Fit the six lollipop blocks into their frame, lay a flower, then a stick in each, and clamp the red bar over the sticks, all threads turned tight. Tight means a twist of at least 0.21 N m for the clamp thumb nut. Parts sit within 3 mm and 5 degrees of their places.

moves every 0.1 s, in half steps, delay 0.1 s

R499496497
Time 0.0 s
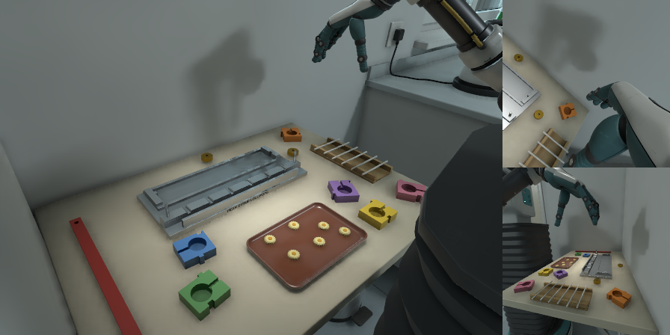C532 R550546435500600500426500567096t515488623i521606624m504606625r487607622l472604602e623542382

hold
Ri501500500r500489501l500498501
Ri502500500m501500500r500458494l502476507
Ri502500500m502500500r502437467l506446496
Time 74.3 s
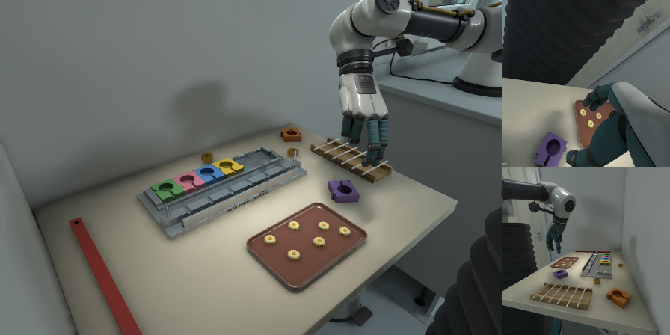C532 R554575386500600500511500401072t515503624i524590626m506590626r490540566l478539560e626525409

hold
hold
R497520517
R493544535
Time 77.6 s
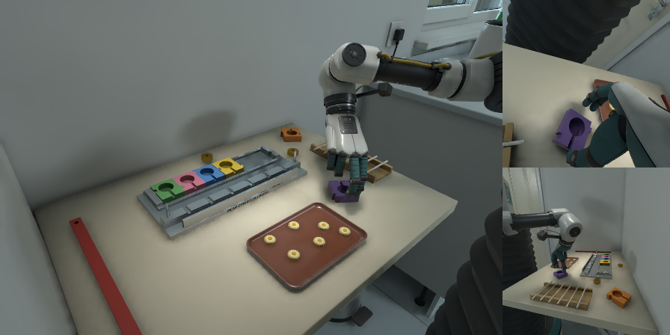C532 R553597393500600500510500401072t515503624i524590626m506590626r490540566l478539560e622543395

hold
R502516499t500505500i500496500m500495500
R502532499
R501526497t500505500i500496500m500495500
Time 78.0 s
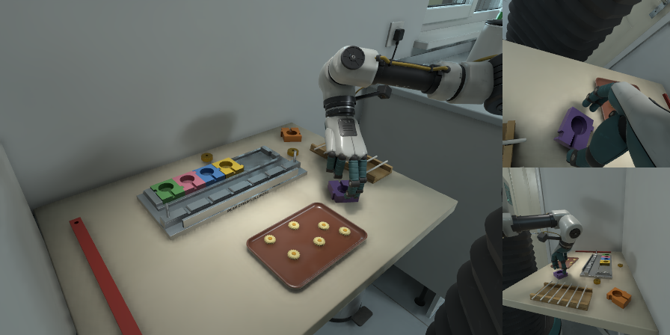C532 R553601393500600500510500401065t515507624i523587626m506587626r490540566l478539560e621545393

Rt500504500i500496500m500495500
Rt500504500i500496500m500495500
Rt500504500i500496500m500494500
Rt500504500i500495500m500494500
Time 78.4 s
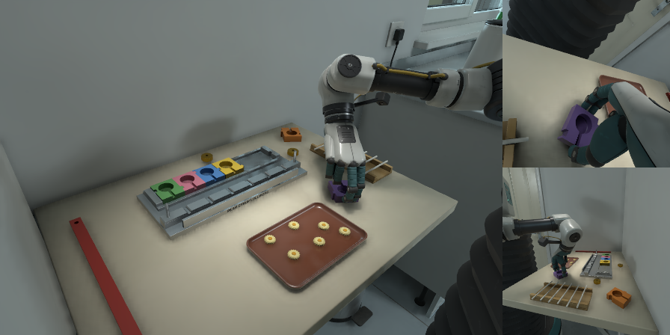C532 R553602393500600500510500401056t516510624i523582626m506581626r490540566l478539560e621545392

Rt499499500i500495500m500499499
Rt499500500i500500499m500499499
Rt500509500i500498500m500495499r500500499l501500499
Rt501519498i500494499m500491498r500500497l501500497
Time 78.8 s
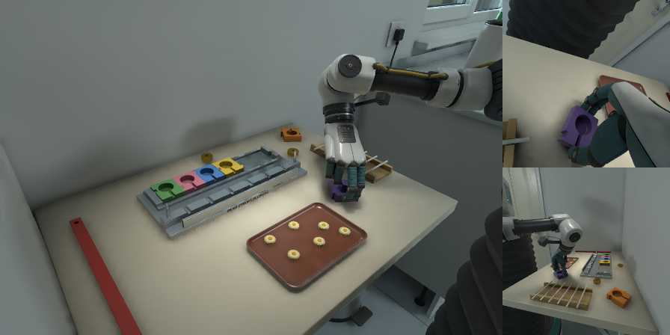C532 R553602393500600500510500401055t515510625i524580625m506580625r490540566l479539560e621545392

R499494498t502524496i499490499m500489497
R499472498r500500497l501500497
R497448499500502500500t501523496i499489498m500487497r500500497l501500497
R490434503500512500500i499489499
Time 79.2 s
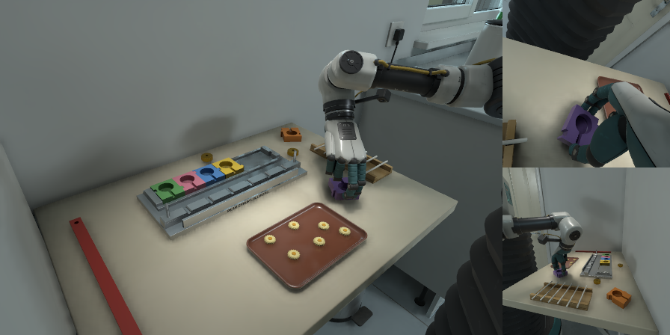C532 R553597393500600500510500400052t516512624i523580625m506579625r490540562l479539556e622542395

R481432507500526500500r500500497l500500498
R467442514498544501500l500500498
R456458520498558501500r500501497l500500498
R447472524498572501500
